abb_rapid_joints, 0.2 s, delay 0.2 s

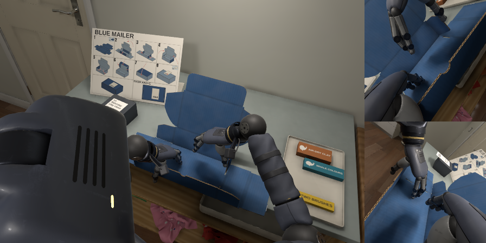R joints 52 25 -45 90 75 -80 -35, 546 -51 883, 3 3 -100, 16 99 3, 96, tips 17 -11 123, 21 105 124, 3 104 126, -13 106 122, -28 103 103. L joints 38 34 -55 120 28 -82 42, 474 79 817, -1 1 -100, -93 38 1, 96, tips 15 8 123, 21 -106 124, 4 -109 125, -13 -107 122, -28 -105 102. Torso joints 642. Base. Camera -27 -184 1601, 67 28 -69, 40 -92 1
T_ROB_R: MoveAbsJ [52.1,25.0,-44.5,90.4,75.0,-80.1,-35.0], vmax, fine, tool0;
T_ROB_R: g_MoveTo 96.0;
T_ROB_R: Set_thumb [16.5,-11.0,123.3];
T_ROB_R: Set_index [20.8,105.4,124.3];
T_ROB_R: Set_middle [2.9,104.5,126.1];
T_ROB_R: Set_ring [-12.6,106.4,121.9];
T_ROB_R: Set_little [-27.9,103.0,103.0];
T_ROB_L: MoveAbsJ [37.7,34.1,-54.9,120.2,28.2,-81.8,41.6], vmax, fine, tool0;
T_ROB_L: g_MoveTo 96.0;
T_ROB_L: Set_thumb [15.4,8.3,122.8];
T_ROB_L: Set_index [21.3,-106.0,123.9];
T_ROB_L: Set_middle [4.2,-109.3,124.7];
T_ROB_L: Set_ring [-12.9,-106.6,121.7];
T_ROB_L: Set_little [-27.9,-104.7,102.0];
Set_torso [641.9];
Set_base [0.0,0.0,0.0];

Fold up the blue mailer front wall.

T_ROB_R: MoveAbsJ [38.3,37.8,-37.4,116.5,60.6,-70.3,-8.0], vmax, fine, tool0;
T_ROB_R: Set_thumb [15.2,-12.4,123.2];
T_ROB_R: Set_index [20.7,105.0,124.2];
T_ROB_R: Set_middle [4.3,105.9,125.6];
T_ROB_R: Set_ring [-12.5,106.6,121.9];
T_ROB_R: Set_little [-28.3,104.2,102.0];
T_ROB_L: MoveAbsJ [37.8,33.7,-55.2,118.6,29.4,-82.4,41.1], vmax, fine, tool0;
T_ROB_L: g_MoveTo 85.0;
T_ROB_L: Set_thumb [15.5,7.1,124.0];
T_ROB_L: Set_index [21.3,-106.7,123.9];
T_ROB_L: Set_middle [4.2,-101.7,126.7];
T_ROB_L: Set_ring [-12.9,-106.4,121.8];
T_ROB_L: Set_little [-28.6,-104.7,102.2];
